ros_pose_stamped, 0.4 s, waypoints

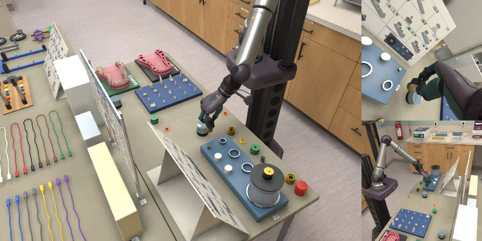R 416 307 133, 3 -18 -98, 99 14 0, 13, tips 15 33 124, 23 60 125, 6 60 125, -10 43 56, -22 41 51. Base. Camera 792 1080 923, -23 -70 -67, -94 35 -5
pose: {position: {x: 0.4155, y: 0.3072, z: 0.1330}, orientation: {x: 0.654, y: 0.751, z: -0.060, w: 0.071}}
gripper: {position: 0.0126}
thumb: {thumb_x: 0.0147, thumb_y: 0.0326, thumb_z: 0.1242}
index: {index_x: 0.0232, index_y: 0.0602, index_z: 0.1252}
middle: {middle_x: 0.0060, middle_y: 0.0602, middle_z: 0.1248}
ring: {ring_x: -0.0102, ring_y: 0.0428, ring_z: 0.0561}
little: {little_x: -0.0218, little_y: 0.0415, little_z: 0.0511}
base: {forward: 0.0000, left: 0.0000, turn_left: 0.000}

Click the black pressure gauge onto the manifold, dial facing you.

pose: {position: {x: 0.4474, y: 0.3715, z: 0.1149}, orientation: {x: 0.651, y: 0.754, z: -0.055, w: 0.072}}
gripper: {position: 0.0004}
thumb: {thumb_x: 0.0178, thumb_y: 0.0533, thumb_z: 0.1165}
index: {index_x: 0.0216, index_y: 0.0498, index_z: 0.1214}
middle: {middle_x: 0.0055, middle_y: 0.0504, middle_z: 0.1204}
ring: {ring_x: -0.0106, ring_y: 0.0423, ring_z: 0.0565}
little: {little_x: -0.0211, little_y: 0.0406, little_z: 0.0518}
